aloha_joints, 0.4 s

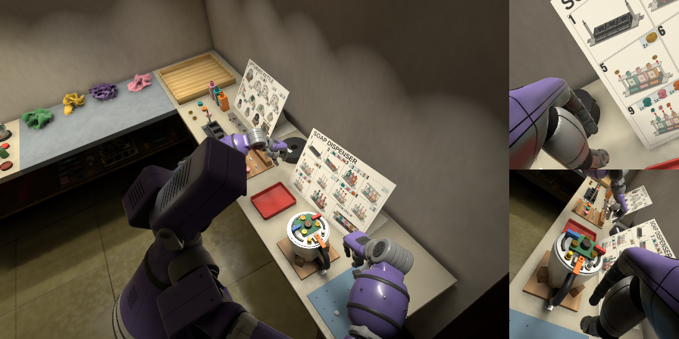R joints 123 65 -88 96 122 -74 -50, 482 -232 261, 0 0 -100, 17 98 0, 8, tips 15 31 124, 15 63 125, 7 43 74, -10 40 66. L joints 63 49 -27 96 39 -78 33, 583 338 127, 0 -1 -100, -98 -20 0, 13, tips 15 -27 124, 15 -66 125, 7 -43 74, -10 -41 65. Torso joints 436. Base. Camera 109 -510 1151, 25 63 -74, 87 -48 -11
[1.102, 0.862, -0.463, 1.683, 0.688, -1.370, 0.582, 0.13, 0.015, -0.027, 0.124, 0.015, -0.066, 0.125, 0.007, -0.043, 0.074, -0.010, -0.041, 0.065, 2.147, 1.128, -1.543, 1.676, 2.130, -1.284, -0.877, 0.08, 0.015, 0.031, 0.124, 0.015, 0.063, 0.125, 0.007, 0.043, 0.074, -0.010, 0.040, 0.066, 0.436, 0.000, 0.000, 0.000]

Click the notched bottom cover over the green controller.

[1.132, 0.770, -0.489, 1.568, 0.452, -1.457, 0.840, 0.13, 0.015, -0.027, 0.124, 0.015, -0.067, 0.125, 0.006, -0.043, 0.074, -0.010, -0.041, 0.066, 2.147, 1.127, -1.544, 1.677, 2.129, -1.284, -0.877, 0.08, 0.015, 0.030, 0.124, 0.015, 0.063, 0.125, 0.007, 0.043, 0.074, -0.010, 0.040, 0.066, 0.436, 0.000, 0.000, 0.000]
